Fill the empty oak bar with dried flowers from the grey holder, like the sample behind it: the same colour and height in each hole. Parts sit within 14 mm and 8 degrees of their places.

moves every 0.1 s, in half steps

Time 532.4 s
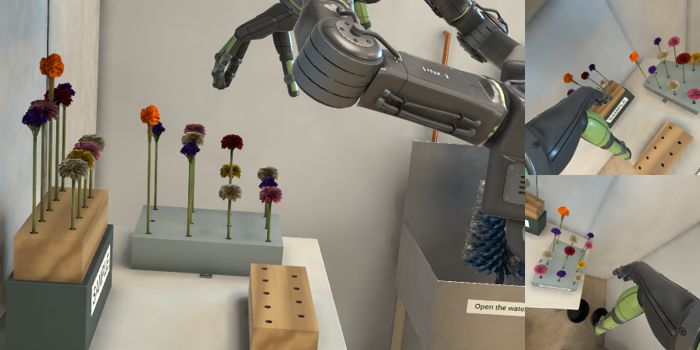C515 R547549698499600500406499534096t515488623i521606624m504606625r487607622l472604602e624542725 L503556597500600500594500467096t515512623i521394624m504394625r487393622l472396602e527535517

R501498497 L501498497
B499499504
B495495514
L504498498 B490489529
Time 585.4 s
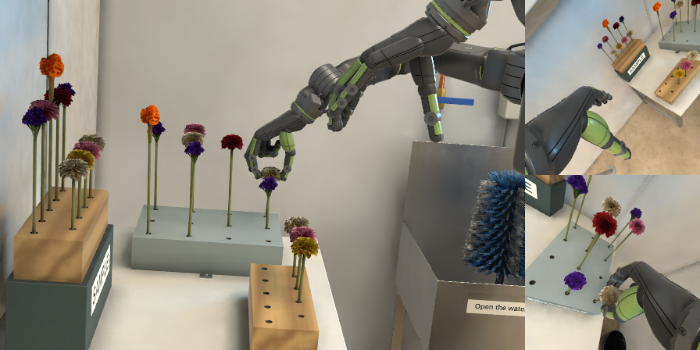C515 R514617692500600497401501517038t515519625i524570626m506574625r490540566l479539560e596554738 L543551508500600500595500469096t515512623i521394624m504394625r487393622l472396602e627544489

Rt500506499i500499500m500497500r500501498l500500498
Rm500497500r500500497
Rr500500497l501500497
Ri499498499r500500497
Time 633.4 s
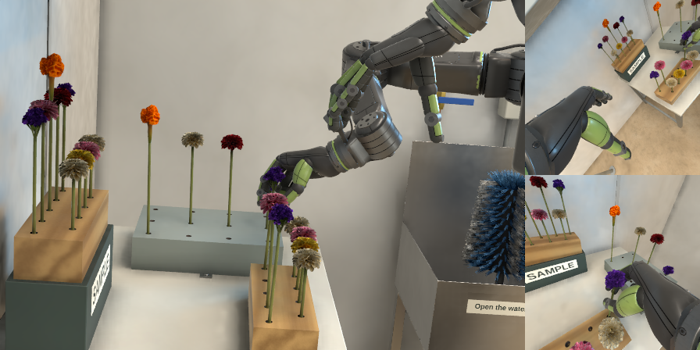C515 R513611616451582471434487574013t516532625i523560625m506561626r490540565l479539558e557557684 L543551508500600500595501469096t515512623i521394624m504394625r487393622l472396602e627544489

R506496504t499497500i500503500m500503500
R521494512i500503500
R535492523t500498500e502484514
R544486532502498499500e505466520
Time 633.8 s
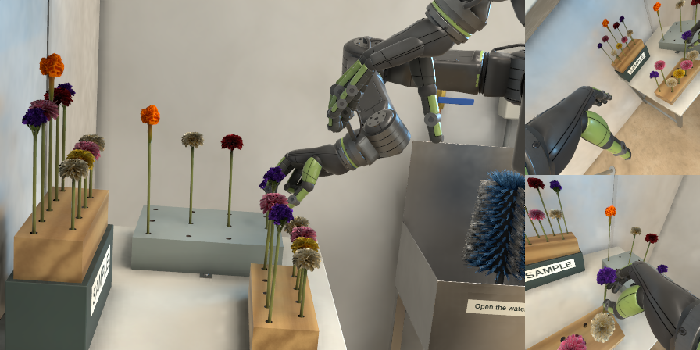C515 R518610619451582471434487574019t515530625i523564625m506564626r490540565l478539560e558556686 L543551508500600500595500469096t515512623i521394624m504394625r487393622l472396602e627544489

R546480536505494497500t500495500i500505500m500505500e508468530
R532474538508492494500t500483500i500517500m500517500e511470537
R513474540512490492500
R495468549515484490500
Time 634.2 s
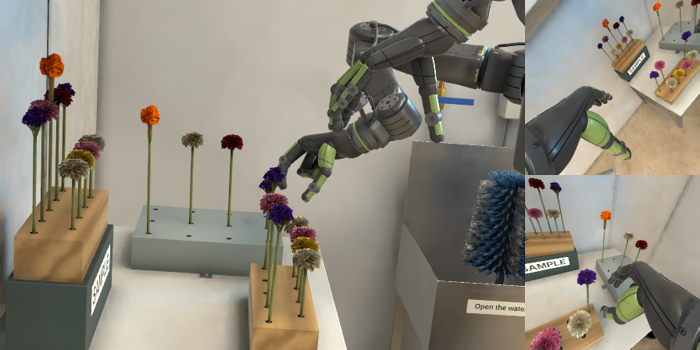C515 R524605627457586474428485568049t515515625i524579625m506579626r490540565l478539560e560549694 L543551508499600500595501469096t515512623i521394624m504394625r487393622l472396602e627544489

R482466560519480489500
R469462568523480489500
R460462573526478490500
R454462575525476492500
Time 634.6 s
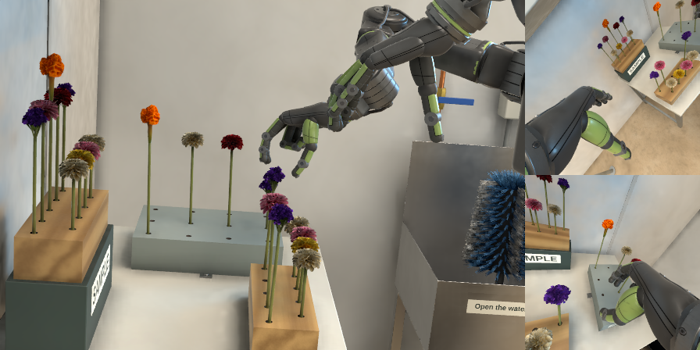C515 R518598641467593482419481555053t515513625i524581625m506581626r490540565l478539560e568541708 L543551508499600500595501469096t515512623i521394624m504394625r487393622l472396602e627544489

R452464576526476494500
R452464576529478495500
R453464574527478496500
R454466571523478498500
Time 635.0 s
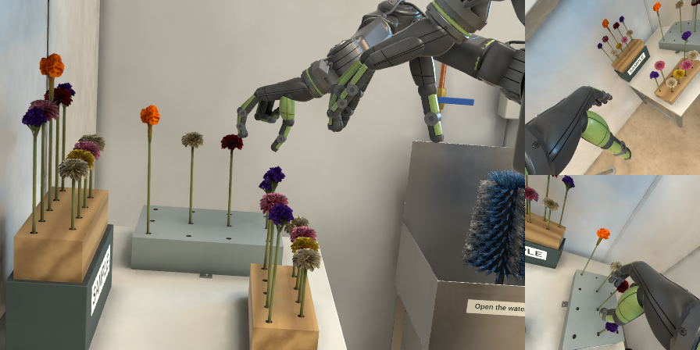C515 R506590659473596498409475533053t515513625i524581625m506581626r490540565l478539560e576538719 L543551508500600500595501469096t515512623i521394624m504394625r487393622l472396602e627544489

R459470567520478499500
R468476553513482500500
R477482540504486500500
R485488525500492500500
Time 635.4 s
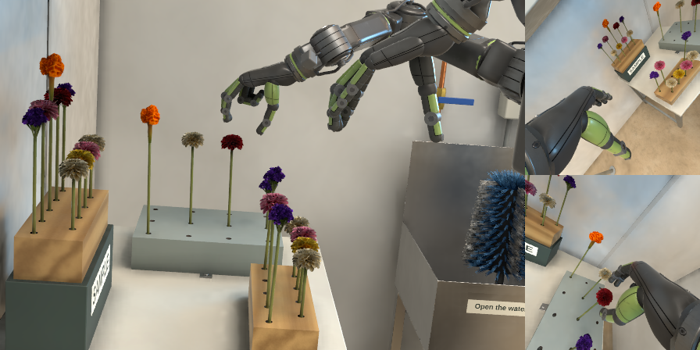C515 R499586669474597502406474520053t515513625i524581625m506581626r490540565l478539560e582538725 L543551508500600500595500469096t515512623i521394624m504394625r487393622l472396602e627544489

R492490515501494502500
R497494508501496502500
R499496507
hold
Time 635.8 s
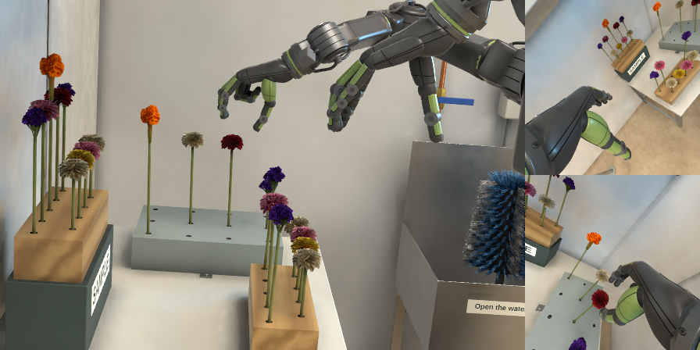C515 R497585672473596501405474517053t515513625i524581625m506581626r490540565l478539560e583539726 L543551508500600500595500469096t515512623i521394624m504394625r487393622l472396602e627544489

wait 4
R504498498
R503498496
hold
R503498501
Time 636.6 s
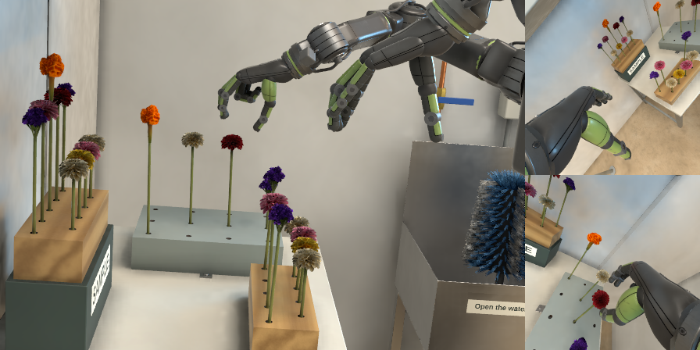C515 R498585671473596501405473517053t515513625i524581625m506581626r490540565l478539560e583539726 L543551508500600500595500469096t515512623i521394624m504394625r487393622l472396602e627544489

hold
R503500501
R499514503e496498495
R496530502499498498500
R495536503
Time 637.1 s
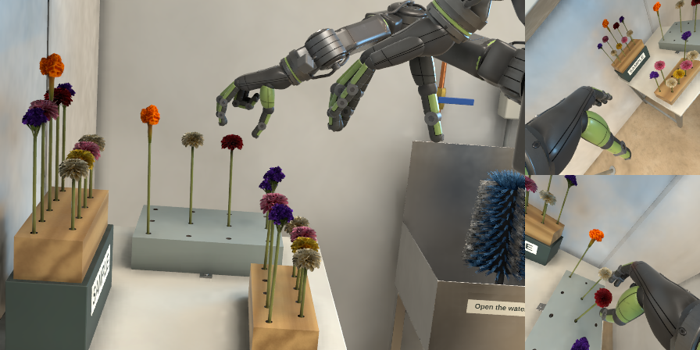C515 R497589671474597501405474517053t515513625i524581625m506581626r490540565l478539560e582539726 L543551508500600500595500469096t515512623i521394624m504394625r487393622l472396602e627544489

R495538504499500498500t500502500m500499500
R495532504t500501500i500498500
R496526502t500501500
R498516501i500499500
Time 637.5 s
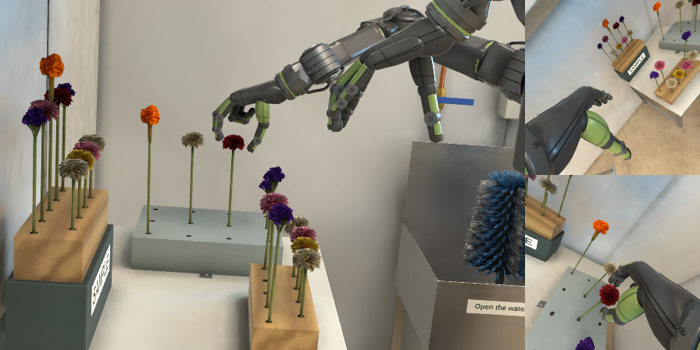C515 R495596672475597501405475517051t515514625i523579625m506580626r490540565l478539560e581542725 L543551508500600500595500469096t515512623i521394624m504394625r487393622l472396602e627544489

R500508500
hold
hold
Rt500505500i500495500m500494500
hold
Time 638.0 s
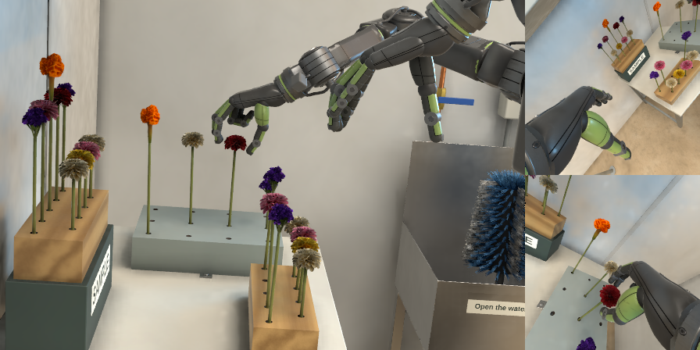C515 R495597672475597501405475517048t515515625i523578625m506578626r490540565l478539560e581542725 L543551508500600500595500469096t515512623i521394624m504394625r487393622l472396602e627544489

Rt500505500i500495500m500494500
Rt500504500i500495500m500494500
Rt500504500i500495500m500494500
Rt500504500i500496500m500494500
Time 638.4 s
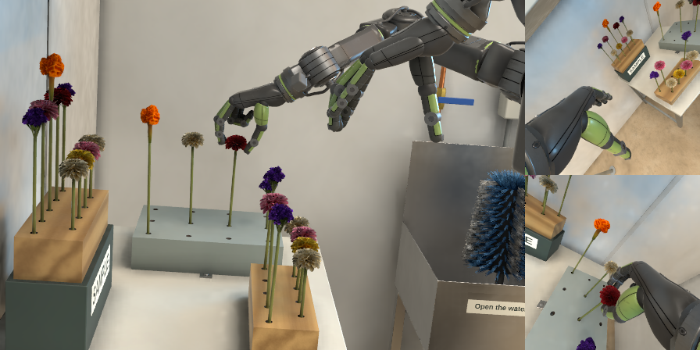C515 R495597672475597501405475517036t515520625i524572625m506570626r490540565l478539560e581542725 L543551508500600500595500469096t515512623i521394624m504394625r487393622l472396602e627544489

Rt500502499i501500500m500499499
Rt500505499i500499500m500498499r500500499l500500499
Rr500500497l500500497
Rt500505499i499498499m500497499
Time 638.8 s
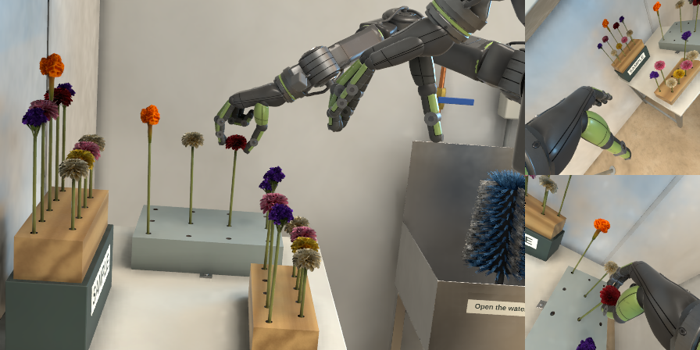C515 R495597672475597501405475517034t515521624i524571626m506570626r491541563l478539558e581542725 L543551508500600500595500469096t515512623i521394624m504394625r487393622l472396602e627544489

Rr500500497l501500498
hold
Ri500498500r499501498l500501498
R503494501
R503474501t500503500i500499500
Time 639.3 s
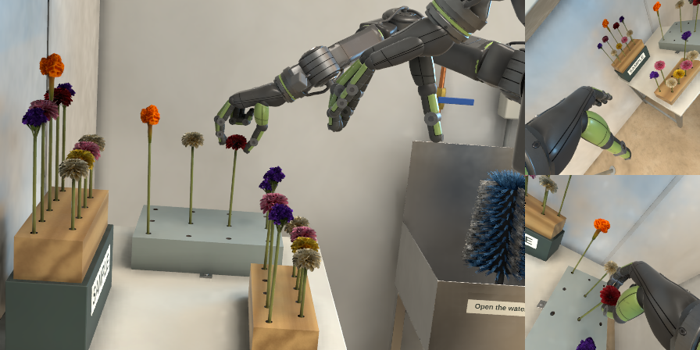C515 R495597672475597501405475517034t515522624i524571625m506569625r490541561l478540555e581542725 L543551508500600500595500469096t515512623i521394624m504394625r487393622l472396602e627544489

R502452499t500502500m500498500r500500501l501500501
R502436499l501499501
R502428499r500500502
R502432495l500499501e500470491
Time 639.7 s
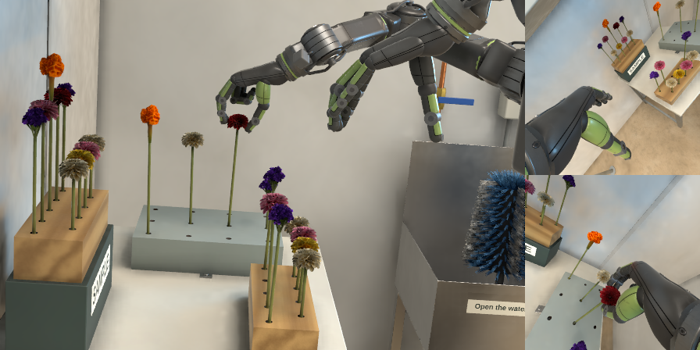C515 R495585672475597501405475517034t515521624i524571625m506569626r490541562l479540556e582538725 L543551508500600500595500469096t515512623i521394624m504394625r487393622l472396602e627544489

R502440486t500502500l500500501
R503454465r500500501
R506466444m500499499
R507478419
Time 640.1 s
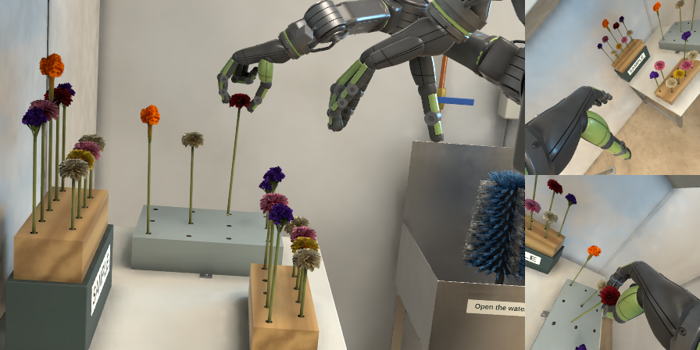C515 R496575664475597501405475517034t515521624i524571625m506569625r490541563l478540557e579532721 L543551508500600500595500469096t515512623i521394624m504394625r487393622l472396602e627544489

R509486400l500500501
R510494393m500499500
R511498390e457476416
R514502391501500502500
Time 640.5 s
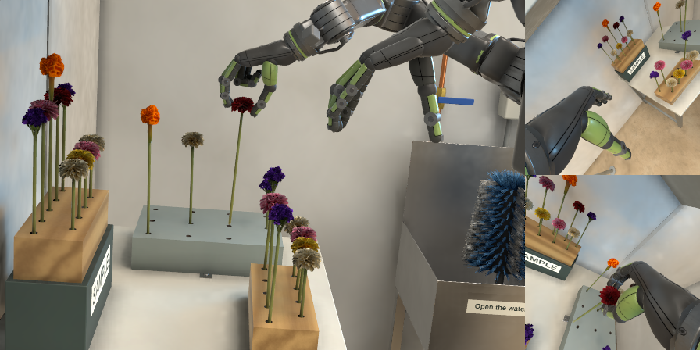C515 R497573644475597501405475517034t515521624i524571625m507569625r490541563l478540558e570527705 L543551508500600500595500469096t515512623i521394624m504394625r487393622l472396602e627544489

R515502393r500499501l501500500
R518502394
R523502396
R537504407
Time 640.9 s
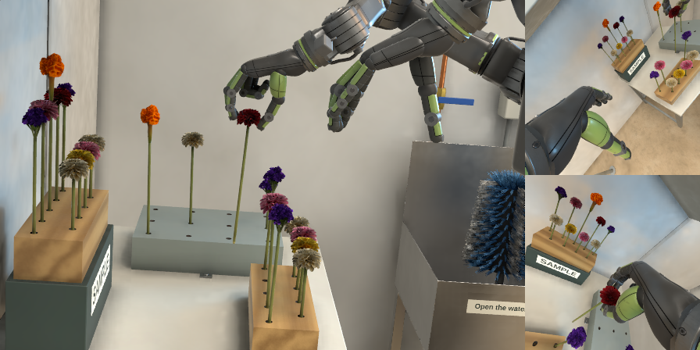C515 R500574620474597502405474517034t515521624i524571625m507569625r490540564l479540558e563525685 L543551508500600500595500469096t515512623i521394624m504394625r487393622l472396602e627544489

R549506421
R552506442
R550506460
R534510479
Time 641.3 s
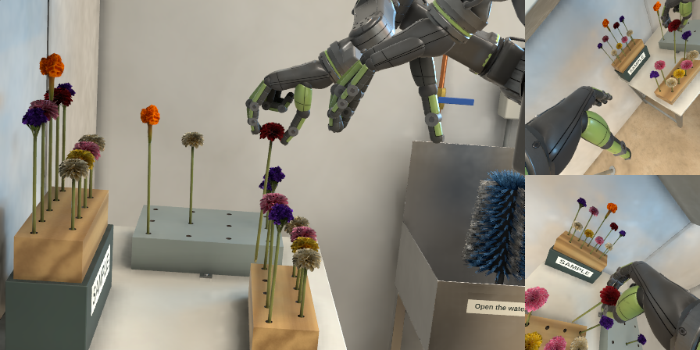C515 R512576603474597502405474517034t515521624i524571625m507569625r490540564l479540558e562524673 L543551508500600500595501469096t515512623i521394624m504394625r487393622l472396602e627544489

R519514493
R505512502
R500508504
hold
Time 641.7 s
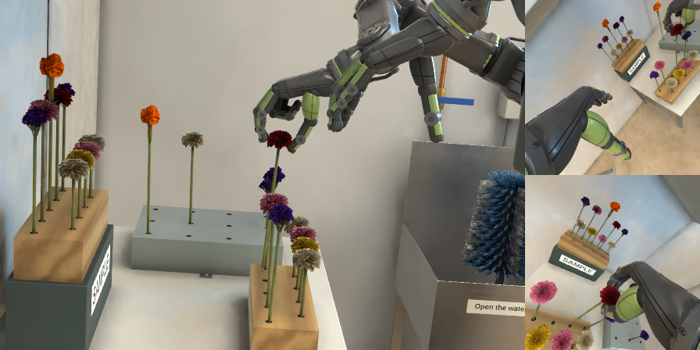C515 R513579602474597501405474517034t515521624i524571625m507569625r490540564l479540558e562525672 L543551508500600500595500469096t515512623i521394624m504394625r487393622l472396602e627544489

hold
hold
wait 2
R500498504
hold
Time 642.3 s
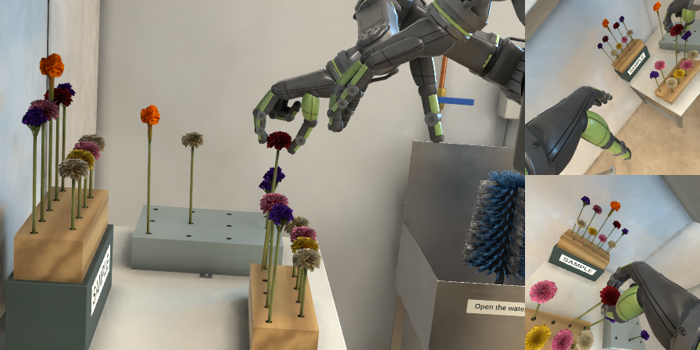C515 R513579602474597501405474517034t515521624i524571625m507569625r490540564l479540558e562525672 L543551508500600500595501469096t515512623i521394624m504394625r487393622l472396602e627544489

hold
hold
R510502502
R515508499
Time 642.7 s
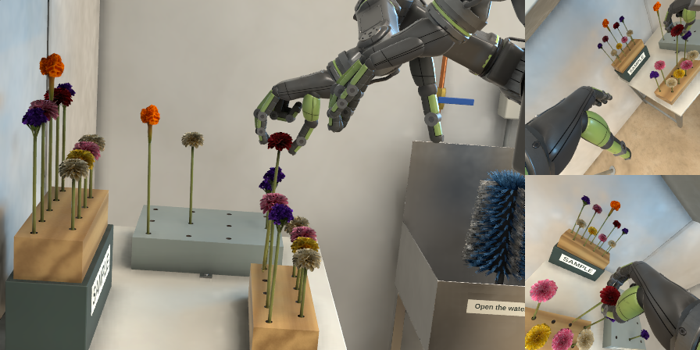C515 R514579602474597501405474517034t515521624i524571625m507569625r490540564l479540558e562525673 L543551508500600500595500469096t515512623i521394624m504394625r487393622l472396602e627544489

R515508499
R511506499
R505506502
R500506504
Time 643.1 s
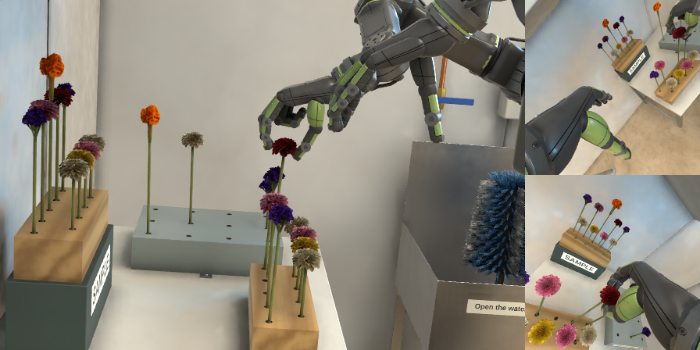C515 R516582602474597501405474517034t515521624i524571625m507569625r490540564l479540558e561526672 L543551508500600500595501469096t515512623i521394624m504394625r487393622l472396602e627544489

R498508505
R498510505
R498508505
R500504504
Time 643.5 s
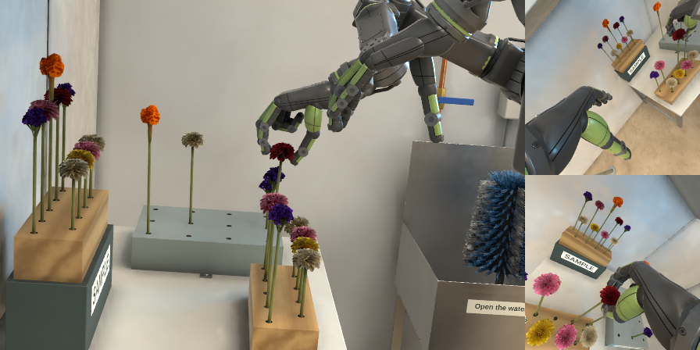C515 R515584602474597501405474517034t515521624i524571625m507569625r490540564l479540558e561527672 L543551508500600500595501469096t515512623i521394624m504394625r487393622l472396602e627544489

hold
hold
hold
R499510503499500498500
R495522503500500496500
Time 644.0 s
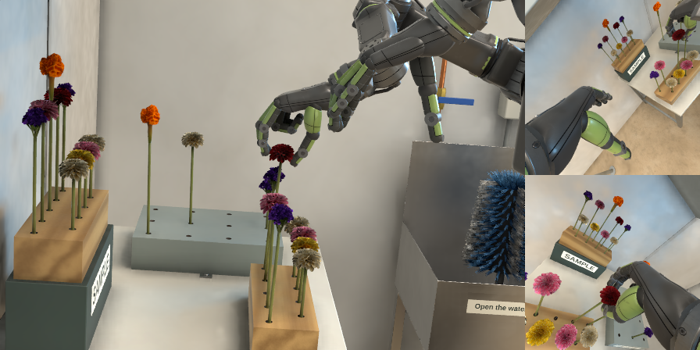C515 R515584602474597501405474517034t515521624i524571625m507569625r490540564l479540558e561528672 L543551508500600500595501469096t515512623i521394624m504394625r487393622l472396602e627544489

R495532503500500496500
R496536502
R499536503499500498500
R501532502
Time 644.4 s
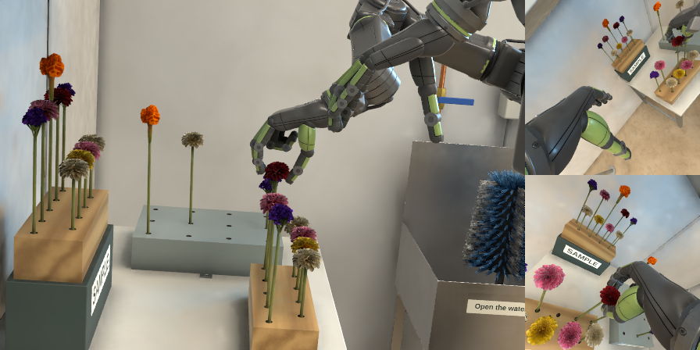C515 R514593602477597501404477517034t515521624i524571625m507569625r490540564l479540558e559532671 L543551508500600500595500469096t515512623i521394624m504394625r487393622l472396602e627544489

R503526501
R503518501t501501500
R502508504t500501500m500499500
Rt500499500i500501500m500501500
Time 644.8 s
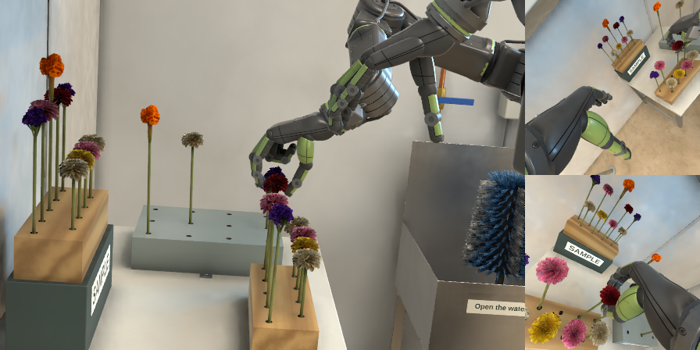C515 R514597602477597501404477517034t515521625i524571625m506569625r490540564l479540558e559535671 L543551508500600500595501469096t515512623i521394624m504394625r487393622l472396602e627544489

R502498504t500497500i500504500m500504500
Rt500495500i500506500m500506500
Rt500494500i500507500m500509500r500500501l500500501
hold
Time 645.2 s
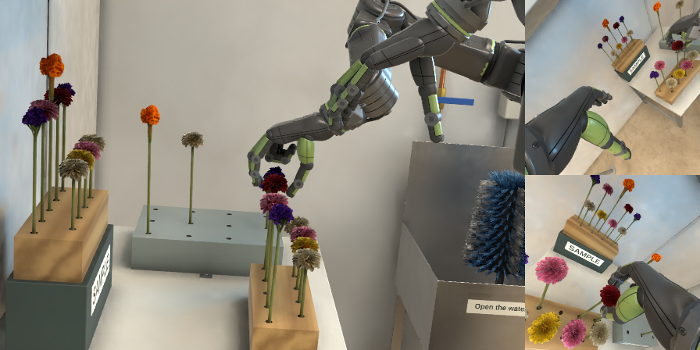C515 R514597602477597501404477517045t515516625i524577625m507576626r490540564l479540558e559535671 L543551508500600500595501469096t515512623i521394624m504394625r487393622l472396602e627544489

Rr500500501
Rm500501500r500500501
Rl500499501
R504494503t500499500i500502500m500501500
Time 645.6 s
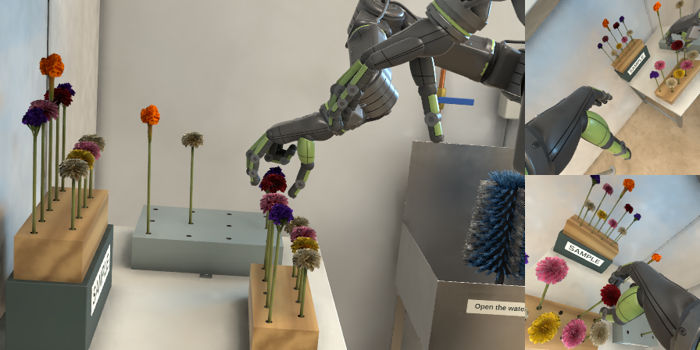C515 R514597602477597501404477517050t515514625i524579625m507580625r490540566l478539559e559535671 L543551508500600500595501469096t515512623i521394624m504394625r487393622l472396602e627544489

R508476503
R510456502t500499500
R511442504498500501500
R508438507
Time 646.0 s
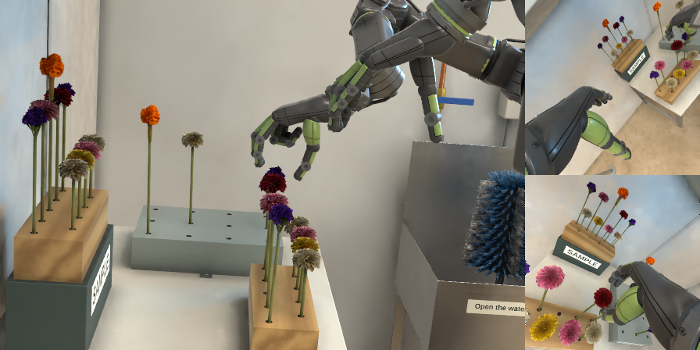C515 R515588602477597501404477517052t515513625i524581625m507580625r490540566l478539560e560530672 L543551508500600500595501469096t515512623i521394624m504394625r487393622l472396602e627544489

R495444518496498502500
R479456530492498502500
R458466547490498503500
R442472559490498503500e510498557
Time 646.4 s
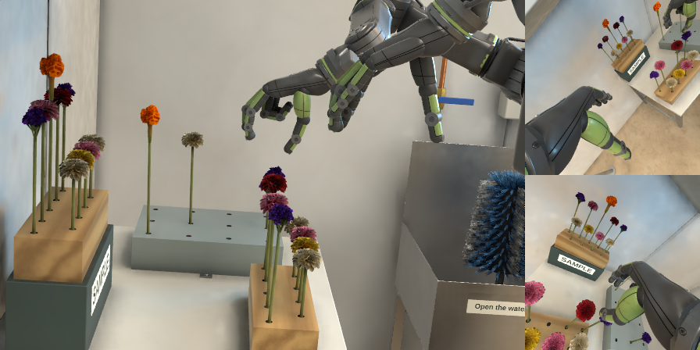C515 R509579609476597495404477517052t515513625i524581625m507580625r490540566l478539560e562527680 L543551508499600500595501469096t515512623i521394624m504394625r487393622l472396602e627544489

R431476569490498503500
R427480573491498504500
R425486574491498504500
R427488573491498504500
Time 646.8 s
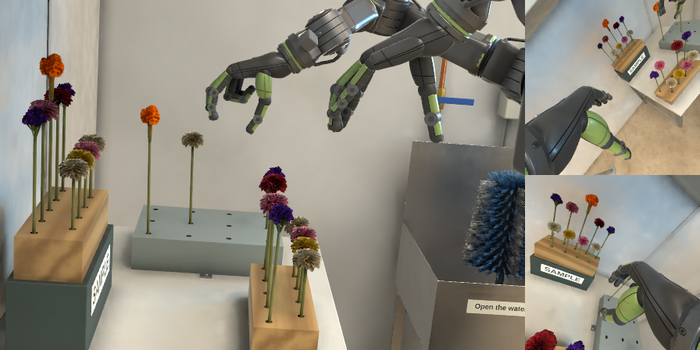C515 R492575624474596488404476517052t515513625i524581625m507580625r490540566l478539560e564529693 L543551508500600500595501469096t515512623i521394624m504394625r487393622l472396602e627544489

R425488574491498504500
R425490574490498503500
R425490574488498503500
R427488573489498505500
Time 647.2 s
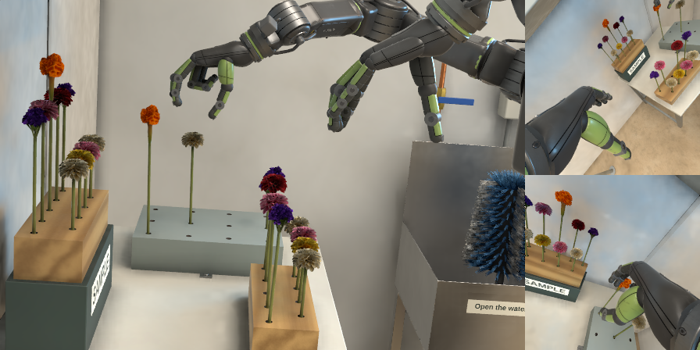C515 R475573640472594480405475517052t515513625i524581625m507580625r490540566l478539560e565534700 L543551508500600500595501469096t515512623i521394624m504394625r487393622l472396602e628544489

R431490569493498503500
R437490562495500503500
R452492548
R467492534
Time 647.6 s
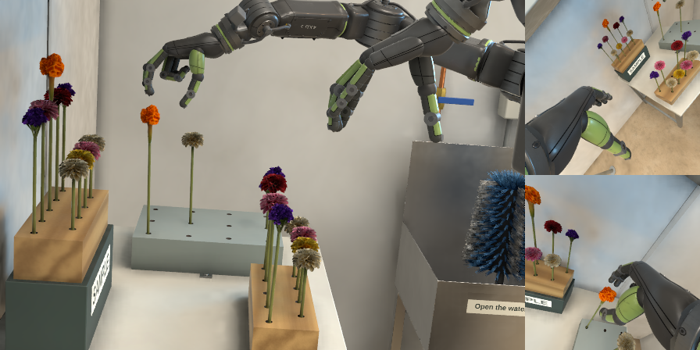C515 R462572652471593477405475517052t515513625i524581625m507581625r490540566l478539560e564538700 L543551508500600500595500469096t515512623i521394624m504394625r487393622l472396602e628544489

R479494521501500502500
R488494512
R495496507
R498498505
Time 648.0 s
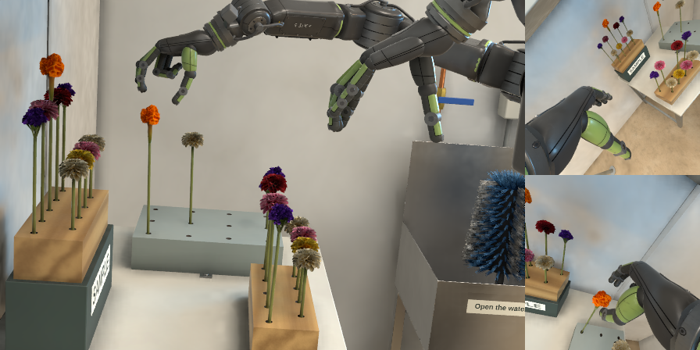C515 R459571654471593477405475517052t515513625i524581625m507581625r490540566l478539560e563538699 L543551508500600500595501469096t515512623i521394624m504394625r487393622l472396602e628544489

hold
hold
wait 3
R504498500
hold
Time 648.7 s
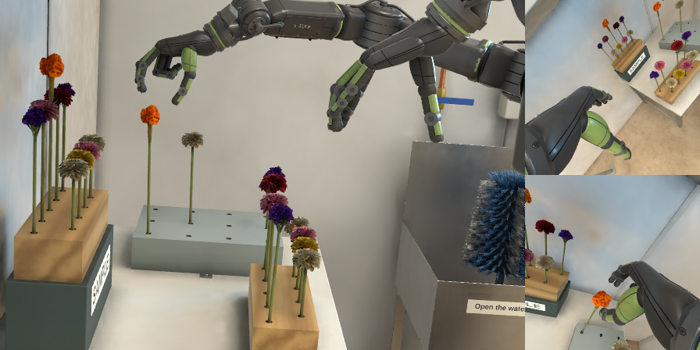C515 R459571654471593477405474517052t515513625i524581625m507581625r490540566l478539560e563539699 L543551508500600500595500469096t515512623i521394624m504394625r487393622l472396602e628544489

hold
hold
R500512500
R498526496
R497532495
